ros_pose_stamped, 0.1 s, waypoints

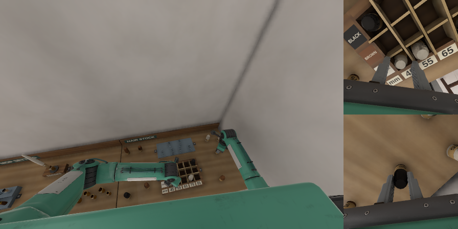R 494 -406 52, 0 0 -100, 77 -64 0, 26. L 320 -25 58, 0 0 -100, -64 -77 0, 42. Base. Head -6 47. Camera 134 -10 881, 68 -7 -73, -11 -99 0
right_pose: {position: {x: 0.4945, y: -0.4064, z: 0.0524}, orientation: {x: 0.905, y: 0.426, z: 0.002, w: 0.001}}
right_gripper: {position: 0.0258}
left_pose: {position: {x: 0.3202, y: -0.0246, z: 0.0577}, orientation: {x: 0.941, y: -0.339, z: -0.001, w: 0.000}}
left_gripper: {position: 0.0425}
base: {forward: 0.0000, left: 0.0000, turn_left: 0.000}
head: {pan: -0.111, tilt: 0.820}

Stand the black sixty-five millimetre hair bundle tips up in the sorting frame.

right_pose: {position: {x: 0.4923, y: -0.3996, z: 0.0872}, orientation: {x: 0.906, y: 0.423, z: -0.001, w: -0.005}}
right_gripper: {position: 0.0000}
left_pose: {position: {x: 0.3241, y: -0.0125, z: 0.0759}, orientation: {x: 0.940, y: -0.340, z: 0.001, w: 0.000}}
base: {forward: -0.0001, left: 0.0000, turn_left: 0.000}
head: {pan: -0.118, tilt: 0.821}
